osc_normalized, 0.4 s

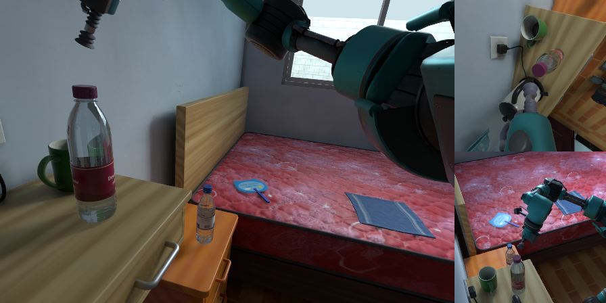R 527 -152 1086, 48 4 -88, -76 -48 -44, 40. Camera 238 150 1074, 22 -92 -33, -96 -26 9

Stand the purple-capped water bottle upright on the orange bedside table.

[0.019, -0.007, -0.056, -0.012, 0.119, 0.000, 1.00]
